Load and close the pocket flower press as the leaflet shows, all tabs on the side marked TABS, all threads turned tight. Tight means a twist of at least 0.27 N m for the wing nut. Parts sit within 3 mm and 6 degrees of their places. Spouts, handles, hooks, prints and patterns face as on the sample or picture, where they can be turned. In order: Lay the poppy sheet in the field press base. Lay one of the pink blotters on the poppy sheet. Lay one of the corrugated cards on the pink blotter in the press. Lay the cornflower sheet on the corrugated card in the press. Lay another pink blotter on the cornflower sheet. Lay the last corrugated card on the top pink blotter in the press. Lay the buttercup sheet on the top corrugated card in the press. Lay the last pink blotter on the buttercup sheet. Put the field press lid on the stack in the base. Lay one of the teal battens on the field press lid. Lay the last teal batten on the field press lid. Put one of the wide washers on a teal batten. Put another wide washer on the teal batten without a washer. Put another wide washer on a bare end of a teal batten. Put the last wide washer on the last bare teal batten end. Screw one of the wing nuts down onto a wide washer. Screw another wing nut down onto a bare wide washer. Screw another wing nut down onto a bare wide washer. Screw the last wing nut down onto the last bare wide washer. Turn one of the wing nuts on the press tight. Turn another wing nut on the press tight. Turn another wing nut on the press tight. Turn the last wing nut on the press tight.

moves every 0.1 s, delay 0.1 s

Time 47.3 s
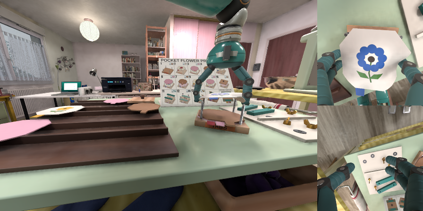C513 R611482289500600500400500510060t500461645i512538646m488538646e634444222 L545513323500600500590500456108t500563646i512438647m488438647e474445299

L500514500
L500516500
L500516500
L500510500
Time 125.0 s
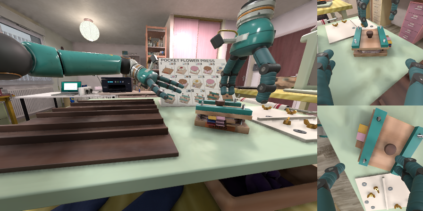C513 R553506311500600501501499600096t500442646i512554647m488554647e612439269 L513508339582542461453508412126t500579643i512423644m488423644e417487304

R547499485499472500500t500507500i500488495m500488496
R547500486499472500500t500508500i500488490m500488492
R545504487500473500500t500508500i500487486m500487485
R534518490500480500500t500509497i500489489m500489488
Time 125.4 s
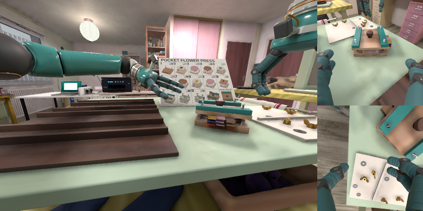C513 R577506311500600501459499591072t500449646i512538640m488539641e628442260 L515508344582542462455508411126t500579643i512423644m488423644e419487308

R521531493499487500500t500509493i500489493m500490492
R510532497499493500500t500509490i500490498m500490497
R503525499t500512486i500489499m500490499
R500513500t500511490i500495500
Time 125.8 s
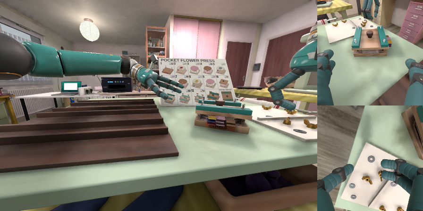C513 R585518308499600500444500583047t500462638i512525631m488526631e633447252 L515508344582542462455508411126t500579643i512423644m488423644e419487308

Rt500509494i500495500m500495500
R499500500t500506498i500496500m500495500
Rt500505500
Rt500507500
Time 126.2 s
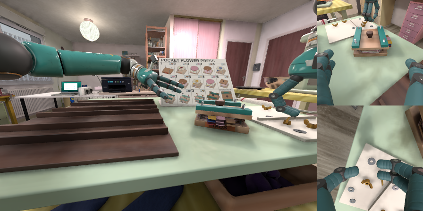C513 R585520308500600500444500583029t500473629i512518631m488518631e633448253 L515508344582542462455508411126t500579643i512423644m488423644e419487308

Rt500507500
hold
Rt500505500
Rt500501499i500498499m500498499
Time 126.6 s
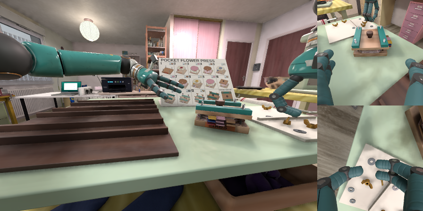C513 R585520308500600500444500583020t500480630i512517631m488517631e633448253 L515508344582542462455508411126t500579643i512423644m488423644e419487308

Rt500502500i500499500m500500499
Ri500501500m500501500
Ri500501500m500501500
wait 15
R501508502
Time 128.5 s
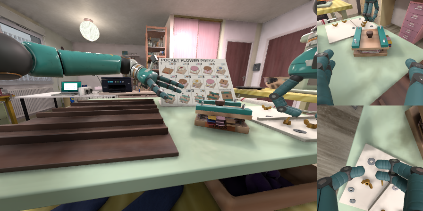C513 R585520308500600500444500583018t500482630i512517630m488517630e633448253 L515508344582542462455508411126t500579643i512423644m488423644e419487308

R502516503
R502518502e499502504
R501516500e499500503
R499511500
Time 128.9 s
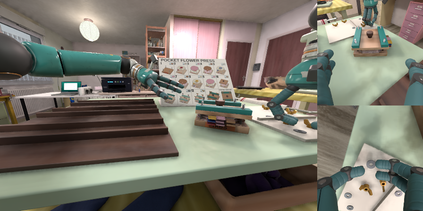C513 R585526309500600500444500583018t500482630i512517630m488517630e633449254 L515508344582542462455508411126t500579643i512423644m488423644e419487308

R499508500
R500505500
R500501500501500500500
R500500500
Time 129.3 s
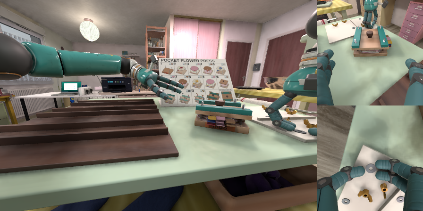C513 R583529302500600500445500584017t500482629i512517630m488517630e629449248 L513508339582542461453508412126t500579643i512423644m488423644e417487304

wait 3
R500501500
hold
Rt500504500i500496500m500496500
Rt500505500i500495500
Rm500495500
Rt500503500i500495500m500495500
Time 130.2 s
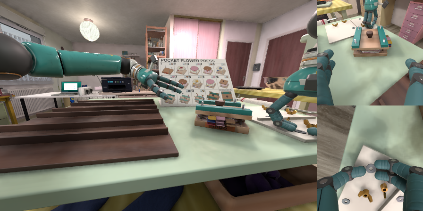C513 R583529302500600501445499584012t500485629i512514630m488514630e629449247 L513508339582542461453508412126t500579643i512423644m488423644e417487304

Rt500498500i500500501m500501500
Rt500500499i500499499m500499499
Rt500502498i500499498
Rt500503499i500497499m500497499
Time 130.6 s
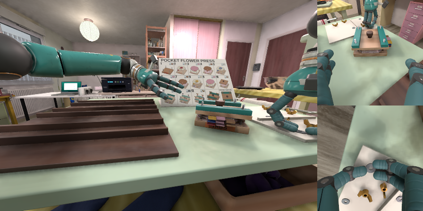C513 R583529302500600501445499584010t500486629i512512631m488513630e629449247 L513508339582542461453508412126t500579643i512423644m488423644e417487304

hold
hold
R501497500
R501492500
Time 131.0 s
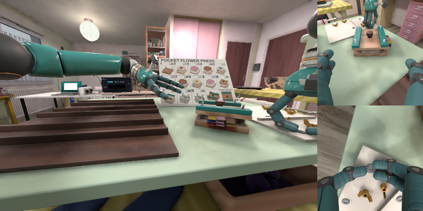C513 R583529302500600501445499584009t500486629i512512631m488512630e629449247 L513508339582542461453508412126t500579643i512423644m488423644e417487304

R500483500
R499473500
R500462501
R498457503
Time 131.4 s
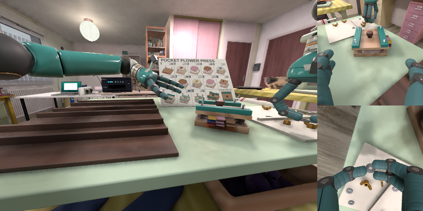C513 R583519302500600501445499584009t500486629i512512631m488512630e629447246 L513508339582542461453508412126t500579643i512423644m488423644e417487304

R486467513
R474480524
R467492532499500499500e476494542
R465498534e472495543
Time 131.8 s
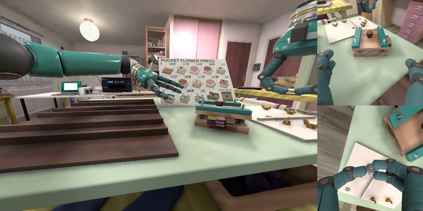C513 R575507310499600500445499584009t500486629i512512631m488512630e626444251 L513508339582542461453508412126t500579643i512423644m488423644e417487304

R464500534e471498540
R464500533e469501538
R464501534e467501535
R464501534e465501532
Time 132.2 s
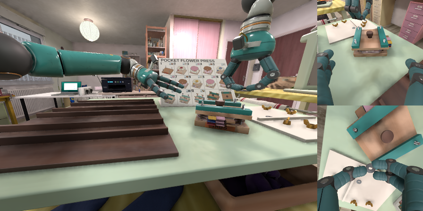C513 R560506325500600499445501584009t500486629i512512631m488512630e613443270 L513508339582542461453508412126t500579643i512423644m488423644e417487304

R464501534
R467502531501500500500
R476507523
R486510513
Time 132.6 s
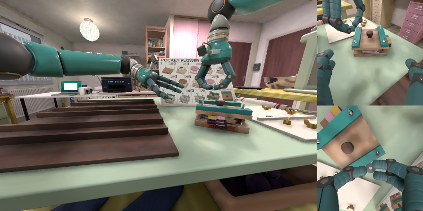C513 R546507345500600500444500583009t500486629i512512631m488512630e599445291 L515508344582542462455508411126t500579643i512423644m488423644e419487308

R494507506
R498502502
hold
hold
hold
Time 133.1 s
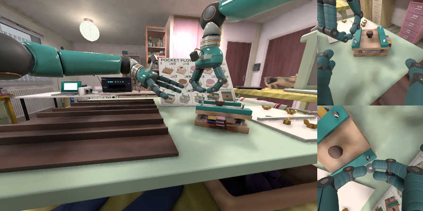C513 R544510348500600500444500583009t500486629i512512631m488512630e595447294 L515508344582542462455508411126t500579643i512423644m488423644e419487308

R500501499
R499502498
R498503497
R498503496
R498503496
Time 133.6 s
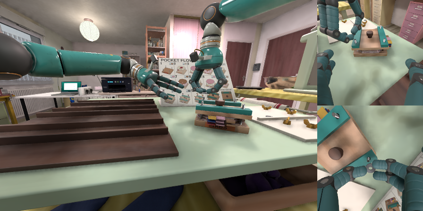C513 R543511347500600500444500583009t500486629i512512631m488512630e595447294 L515508344582542462455508411126t500579643i512423644m488423644e419487308

R498503497
R498503497
R498503497
R499504498
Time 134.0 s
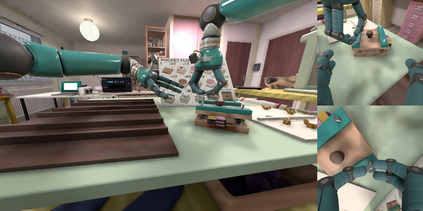C513 R542512345500600500444500583009t500486629i512512631m488512630e595447294 L515508344582542462455508411126t500579643i512423644m488423644e419487308

R499505499
R500505500
R500505500
R500504500
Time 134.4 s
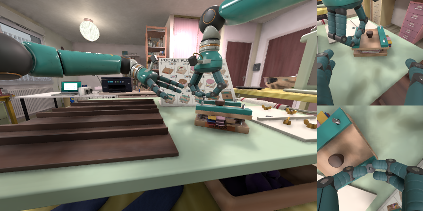C513 R542514345500600500444500583009t500486629i512512631m488512630e596448294 L515508344582542462455508411126t500579643i512423644m488423644e419487308

R500504500
R500504500
Rt500504497i500498499
hold
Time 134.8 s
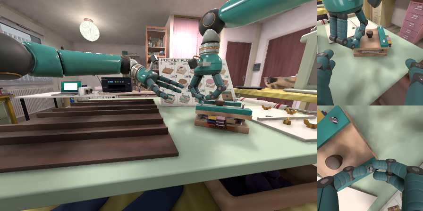C513 R542516345500600500444500583009t500486629i512512631m488512630e596449294 L515508344582542462455508411126t500579643i512423644m488423644e419487308

hold
Rt500502499i500499499m500499499
Rt500500501i500499500m500499500
Rt500498501i500501500m500501500
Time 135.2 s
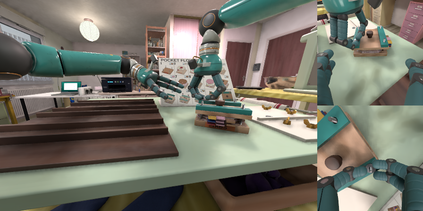C513 R542516345500600500444500583009t500486629i512512631m488513631e596449294 L515508344582542462455508411126t500579643i512423644m488423644e419487308

Rt500496500i500503500m500503500
Ri500505500m500504500
hold
hold
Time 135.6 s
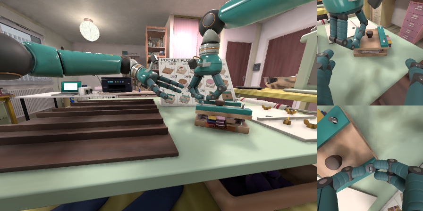C513 R542516345500600500444500583014t500483629i512514631m488515631e596449294 L515508344582542462455508411126t500579643i512423644m488423644e419487308

hold
hold
hold
R500486500e499491498
R504473499500498500500e501484495
